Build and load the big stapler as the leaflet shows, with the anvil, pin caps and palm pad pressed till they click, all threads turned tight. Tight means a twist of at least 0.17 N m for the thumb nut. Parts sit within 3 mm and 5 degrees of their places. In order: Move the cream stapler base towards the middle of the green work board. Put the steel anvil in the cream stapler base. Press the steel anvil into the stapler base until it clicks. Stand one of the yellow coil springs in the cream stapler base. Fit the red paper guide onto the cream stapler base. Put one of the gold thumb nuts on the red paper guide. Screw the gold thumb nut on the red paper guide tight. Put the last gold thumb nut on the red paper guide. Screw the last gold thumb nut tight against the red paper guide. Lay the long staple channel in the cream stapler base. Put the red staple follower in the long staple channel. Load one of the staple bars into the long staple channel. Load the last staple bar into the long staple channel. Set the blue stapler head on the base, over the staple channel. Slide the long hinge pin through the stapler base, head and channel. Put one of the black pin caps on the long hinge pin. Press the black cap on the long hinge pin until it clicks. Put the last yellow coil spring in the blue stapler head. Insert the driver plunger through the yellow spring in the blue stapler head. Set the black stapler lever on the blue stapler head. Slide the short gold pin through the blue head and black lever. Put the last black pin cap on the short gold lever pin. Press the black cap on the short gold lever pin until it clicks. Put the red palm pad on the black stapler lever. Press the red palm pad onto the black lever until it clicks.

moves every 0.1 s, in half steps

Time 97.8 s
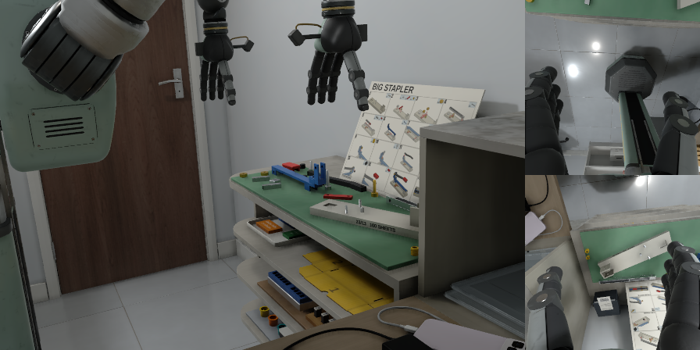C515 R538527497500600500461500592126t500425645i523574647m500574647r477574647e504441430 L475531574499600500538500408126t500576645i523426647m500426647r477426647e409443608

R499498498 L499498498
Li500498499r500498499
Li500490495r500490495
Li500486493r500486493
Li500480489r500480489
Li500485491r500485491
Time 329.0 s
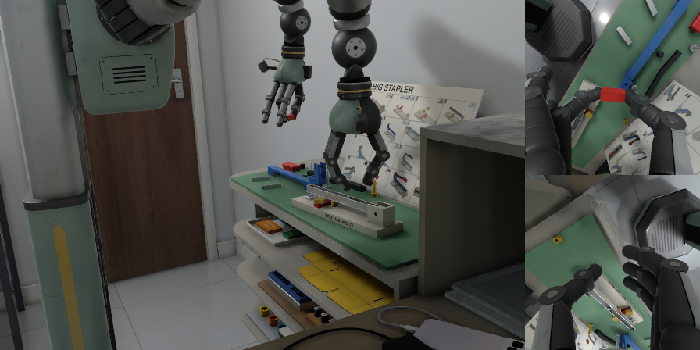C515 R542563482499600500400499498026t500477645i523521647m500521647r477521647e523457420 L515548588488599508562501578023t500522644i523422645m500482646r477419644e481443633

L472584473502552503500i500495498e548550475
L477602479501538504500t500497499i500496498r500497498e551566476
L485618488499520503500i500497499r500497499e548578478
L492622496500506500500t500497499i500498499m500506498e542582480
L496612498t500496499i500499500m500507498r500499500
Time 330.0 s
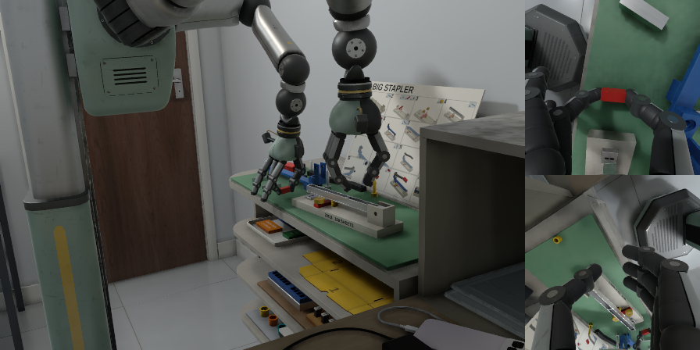C515 R542563482499600500400499498026t500477645i523521647m500521647r477521647e523457420 L511594584488599512582503557022t500522644i523419644m500482646r477418644e496477627

Li500499499r500498498
Li500496498r500496497
Lt500497500i500494497r500497498
L498500501
L497504502
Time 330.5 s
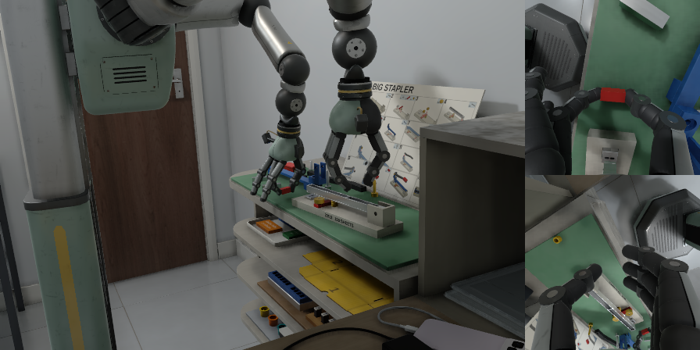C515 R542563482499600500400499498026t500477645i523521647m500521647r477521647e523457420 L511594583489599512582502557023t500522645i523416642m500482646r477415642e496477628

L497506502t500497499i500498499r500499499
L498506501
L498504501
L497504502
hold
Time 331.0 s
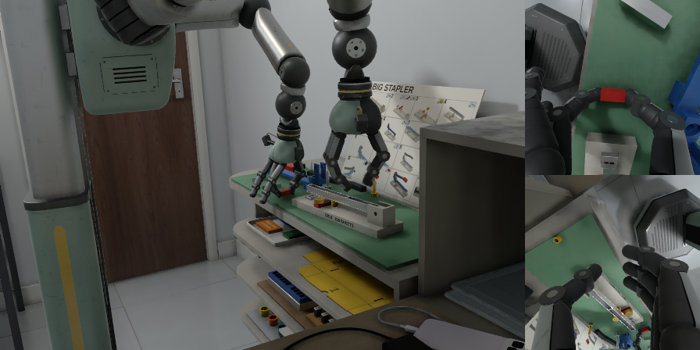C515 R542563482499600500400499498026t500477645i523521647m500521647r477521647e523457420 L511596584489599512582502557023t500522645i523414641m500482646r477414641e496478628

L497500499
hold
hold
L498500501m500503499
Lt500499500m500501500
Lt500501500m500499500
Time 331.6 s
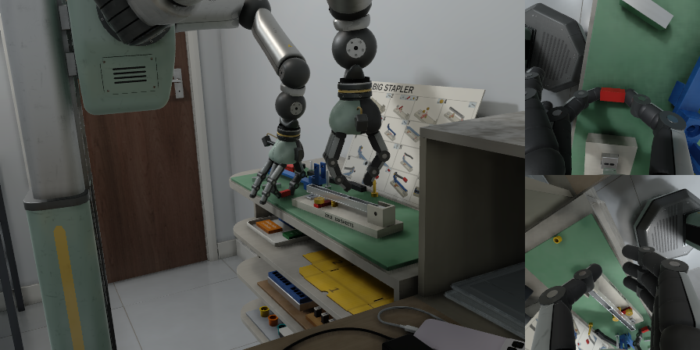C515 R542563482499600500400499498026t500477645i523521647m500521647r477521647e523457420 L511596584489599512582502557024t500522644i523414641m500481646r477414641e496479627

hold
Lt500502500
Lt500502500m500499500
Lt500505500m500497500
L498496501t500507501i500494497m500493500r500494497
L498482501500504500500t500508501i500489493m500494500r500490494
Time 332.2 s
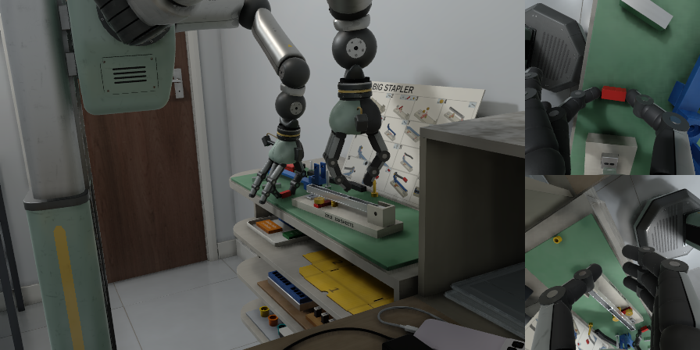C515 R542563482499600500400499498026t500477645i523521647m500521647r477521647e523457420 L511596584489599512582502557031t500526644i523413640m500477646r477413640e496479628

L497468499499510498500t500504500i500488491r500489492
L497470499498528497500t500501500i500490492r500490492
L496480501498548497500t500499500i500493494
L496484501499562496500r500495496e499488498
L497486499499568496500i500498498e494496509
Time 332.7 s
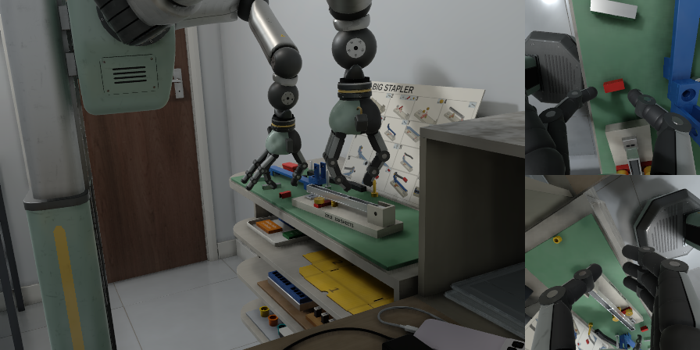C515 R542563482499600500400499498026t500477645i523521647m500521647r477521647e523457420 L510589583497599514598500521038t500529645i523399630m500473646r477399630e495473629

L498486501502570496500i500498499e496494505
L498486501503572498500r500499499
L497488499505572497500
L496490501507572496500
L497490499509572496500e500496500
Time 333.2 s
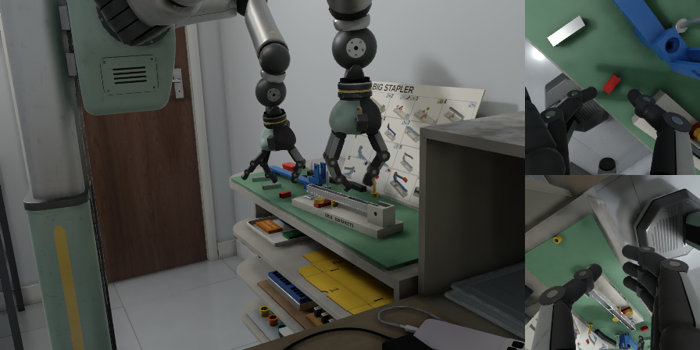C515 R542563482499600500400499498026t500477645i523521647m500521647r477521647e523457420 L510587584509598516592498461038t500529645i523397629m500473646r477398629e495470629

L497490499511570498500e497506507
L496494501511562498500
L497498499511552498500
L497506499507536500500
L498512501504520499500
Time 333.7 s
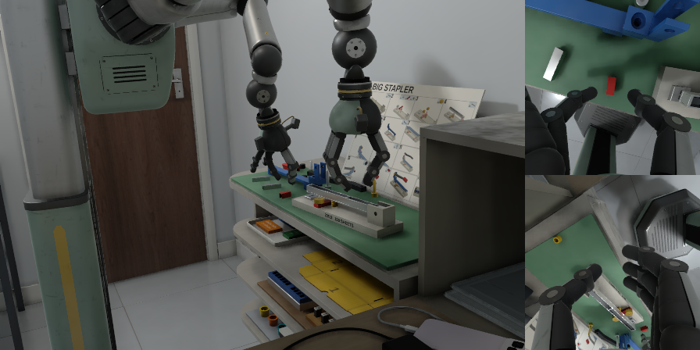C515 R542563482499600500400499498026t500477645i523521647m500521647r477521647e523456420 L510586583519597517559503419038t500529645i523397629m500473646r477398629e495471629

hold
hold
L497500499
hold
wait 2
L498508501500502500500t500497500m500503500
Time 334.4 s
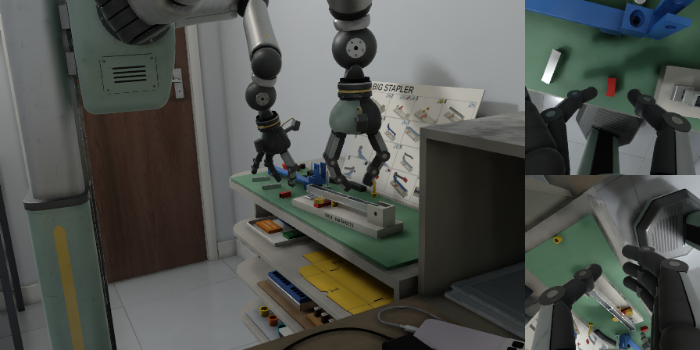C515 R542563482499600500400499498026t500477645i523521647m500521647r477521647e523456420 L511588583520597517557503418038t500528645i523397629m500473646r477397629e495472628

L498520504500504500500t500495500m500504500e497530509
L499530506t500495500m500504500e492546517
L498534504500502500500t500495500m500504500e495542511
L497530502t500499500m500501500e498530501
L498520501t500497499i500501501m500505499r500501501
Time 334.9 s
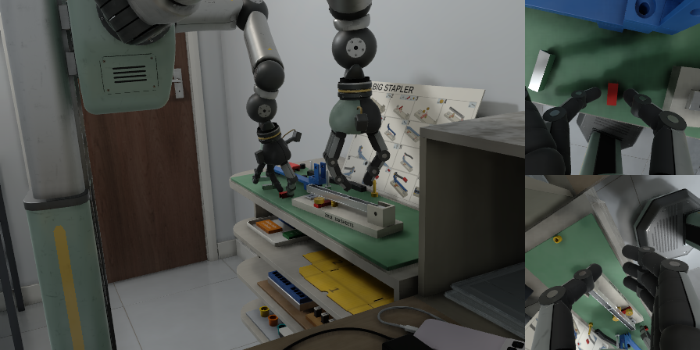C515 R542563482499600500400499498026t500477645i523521647m500521647r477521647e523456420 L510596584520597517555503417028t500523645i523397629m500478646r477398629e494480630

L497510499t500499500i500501500m500501500r500500501
L498502501i500501500
Lt500496500i500501501m500505499r500502502
Lt500493498i500504503m500511497r500505504
Li500506505m500510497r500507506
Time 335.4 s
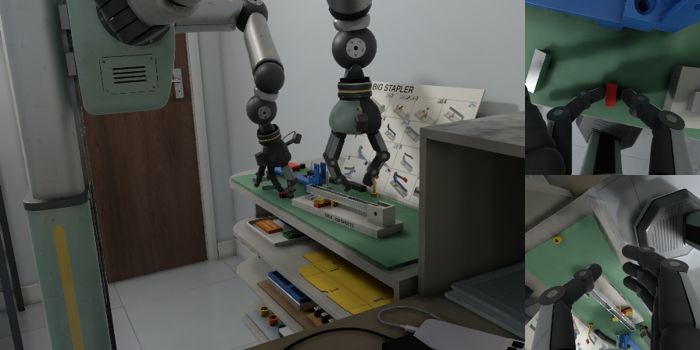C515 R542563482499600500400499498026t500477645i523521647m500521647r477521647e523457420 L511596584520597516555503417015t500519644i523401632m500486644r477402633e494481630

L495498503t500491498i500506505m500510497r500508506
L495494503t500492498i500506505m500507498r500506504
Lt500496500i500507505m500503500r500504503
Li500507505m500505499r500506504
Lt500496499i500507504m500506498
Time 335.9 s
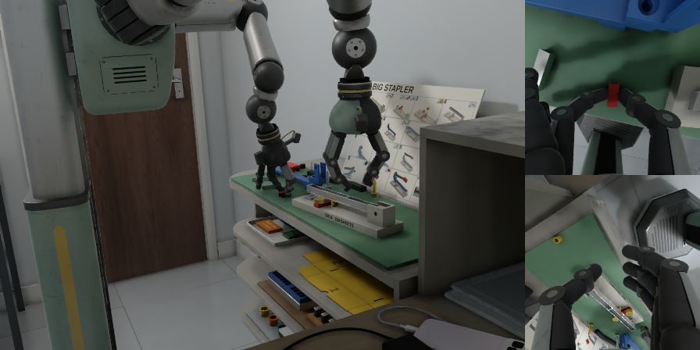C515 R542563482499600500400499498026t500477645i523521647m500521647r477521647e523457420 L510596584520597517555503417009t500515644i523410639m500488645r477411640e494481631

Lt500495499i500507504m500508498r500502501
Li500507504m500508497r500501501
Li500507504r500501501
Lt500494498i500506503m500509497
Lt500493498r500499499
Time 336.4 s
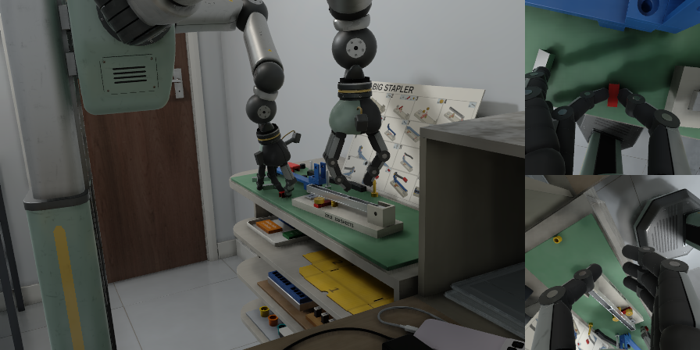C515 R542563482499600500400499498026t500477645i523521647m500521647r477521647e523457420 L510596584520597517555503417008t500515644i523420644m500489645r477414642e494481631

hold
Li500502501m500510496
L498494501t500493497m500512495
L498478501t500492497
L496460498500504500500
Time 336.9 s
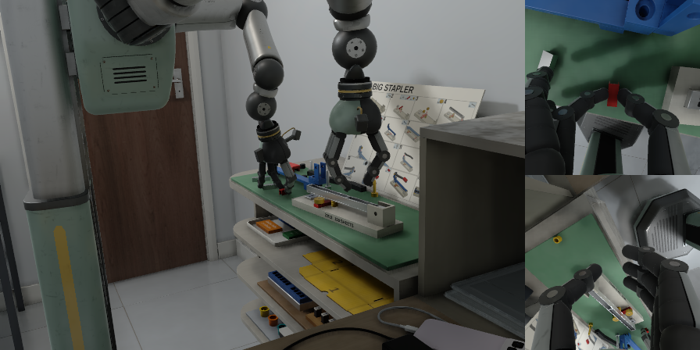C515 R542563482499600500400499498026t500477645i523521647m500521647r477521647e523457420 L510593584520597517555503417008t500514644i523422645m500489645r477416643e494479631

L491446487501516502500
L487440473499530503500m500513494
L478452449501542504500
L475468430502552503500
L487480422502558503500
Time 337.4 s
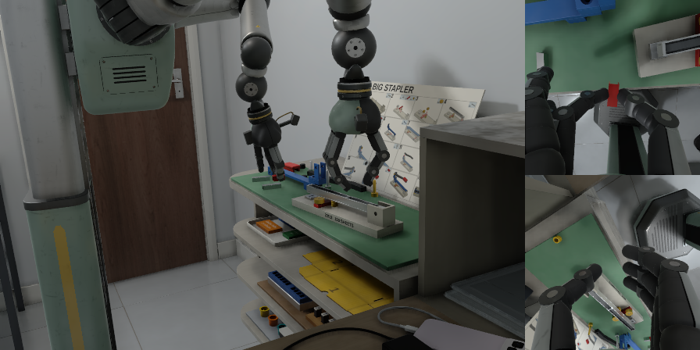C515 R542563482499600500400499498026t500477645i523521647m500521647r477521647e523457420 L507581574522597511527505404008t500514644i523422645m500489645r477416643e496471626

L504486423502558503500
L519492427503560501500e522490457
L529494432502560499500
L538494434502560499500
L543494435503558498500
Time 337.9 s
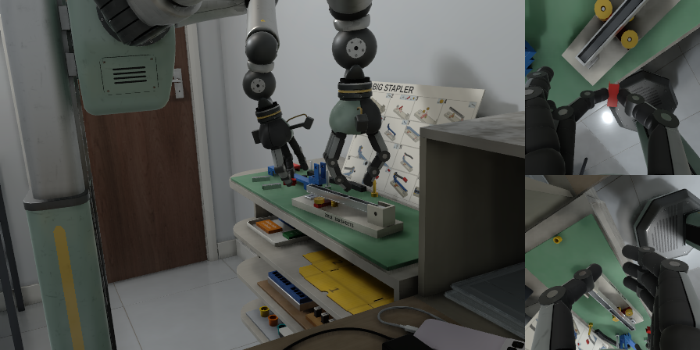C515 R542563482499600500400499498026t500477645i523521647m500521647r477521647e523457420 L514579552524597500467508406008t500514644i523422645m500489645r477416643e502469615

L549494441504558495500
L556492446503558493500
L567490456503558493500
L574490467504556492500
L575490479502546492500
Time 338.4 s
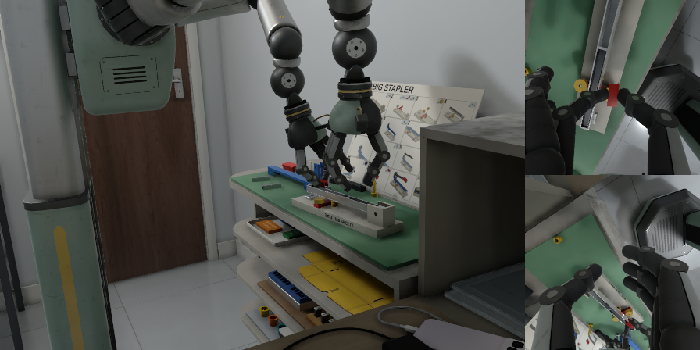C515 R542563482499600500400499498026t500477645i523521647m500521647r477521647e523457420 L530577540527596491428514432008t500514644i523422645m500489645r477416643e504468609

L568492486500534493500
L546506493501522494500
L522518497501512497500
L507516500
hold
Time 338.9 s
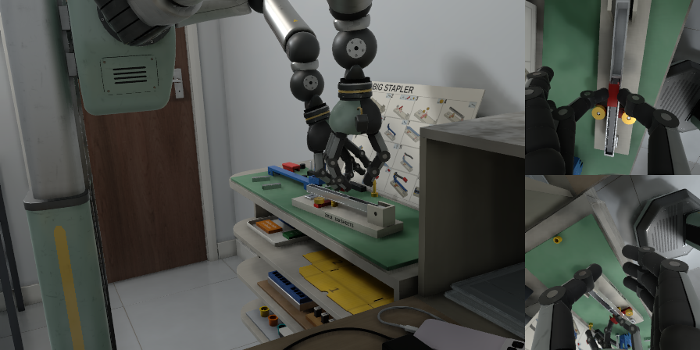C515 R542563482499600500400499498026t500477645i523521647m500521647r477521647e523457420 L541580538528595486417517447008t500514644i523422645m500489645r477416643e505469608

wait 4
L497498502
hold
hold
hold
L498500501
L498504501
L498508504
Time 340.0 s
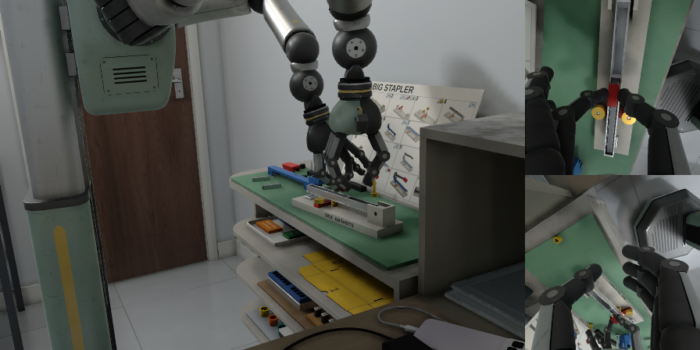C515 R542563482499600500400499498026t500477645i523521647m500521647r477521647e523457420 L541580538528595486417517447008t500514644i523422645m500489645r477416643e505470608

L498510504499500503500
L499508503
L498504501
L496502501
L496502501
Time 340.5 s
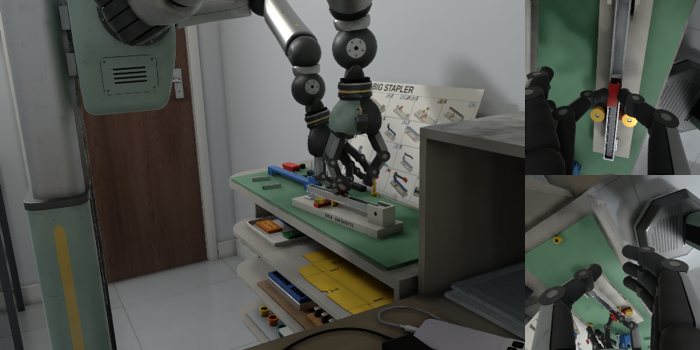C515 R542563482499600500400499498026t500477645i523521647m500521647r477521647e523457420 L541582538527595486417515447008t500514644i523422645m500489645r477416643e505471608

L498502501
L498502501
hold
L496500501
hold
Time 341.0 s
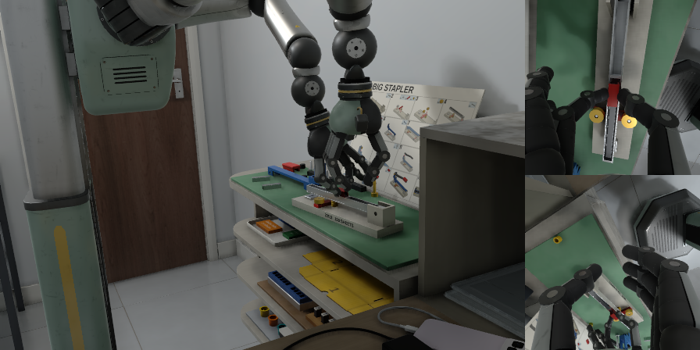C515 R542563482499600500400499498026t500477645i523521647m500521647r477521647e523457420 L541583538527595486417515447008t500514644i523422645m500489645r477416643e505472608

L494498499
L496498501498500501500
L498500501496500505500
L501500502494500509500
L501500504493500512500
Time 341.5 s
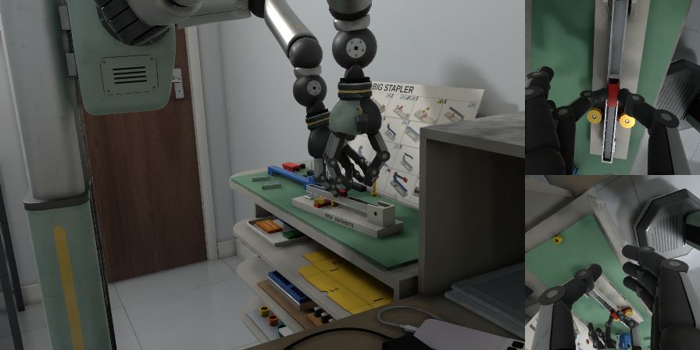C515 R542563482499600500400499498026t500477645i523521647m500521647r477521647e523457420 L541583538523596484416511447008t500514644i523422645m500489645r477416643e505472609

L501500504493500512500
L499500503492500510500
L500500500494500509500
L500500500
L501500497
